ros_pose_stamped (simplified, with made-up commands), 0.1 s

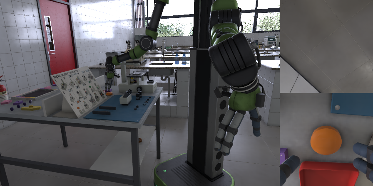R 356 -638 60, 17 -12 -98, 57 82 0, 73, tips 0 -46 145, 12 44 147, -12 45 147. L 443 593 176, 0 0 -100, -100 0 0, 126, tips 0 75 145, 12 -74 147, -12 -74 147. Base. Camera 889 856 438, -47 -84 -27, -87 50 -4
right_pose: {position: {x: 0.3560, y: -0.6380, z: 0.0603}, orientation: {x: 0.299, y: 0.948, z: -0.033, w: 0.100}}
right_gripper: {position: 0.0732}
right_thumb: {thumb_x: 0.0000, thumb_y: -0.0456, thumb_z: 0.1452}
right_index: {index_x: 0.0115, index_y: 0.0445, index_z: 0.1467}
right_middle: {middle_x: -0.0115, middle_y: 0.0450, middle_z: 0.1465}
left_pose: {position: {x: 0.4429, y: 0.5932, z: 0.1756}, orientation: {x: 0.707, y: -0.707, z: 0.000, w: 0.001}}
left_gripper: {position: 0.1261}
left_thumb: {thumb_x: 0.0000, thumb_y: 0.0752, thumb_z: 0.1454}
left_index: {index_x: 0.0115, index_y: -0.0741, index_z: 0.1465}
left_middle: {middle_x: -0.0115, middle_y: -0.0741, middle_z: 0.1465}
base: {forward: 0.0000, left: 0.0000, turn_left: 0.000}

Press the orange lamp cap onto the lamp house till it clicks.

right_pose: {position: {x: 0.3561, y: -0.6389, z: 0.0419}, orientation: {x: 0.300, y: 0.948, z: -0.033, w: 0.100}}
right_gripper: {position: 0.0639}
right_thumb: {thumb_x: 0.0000, thumb_y: -0.0406, thumb_z: 0.1452}
right_index: {index_x: 0.0115, index_y: 0.0395, index_z: 0.1467}
right_middle: {middle_x: -0.0115, middle_y: 0.0400, middle_z: 0.1465}
left_pose: {position: {x: 0.4431, y: 0.5931, z: 0.1757}, orientation: {x: 0.707, y: -0.707, z: 0.000, w: 0.002}}
base: {forward: 0.0002, left: 0.0001, turn_left: 0.000}
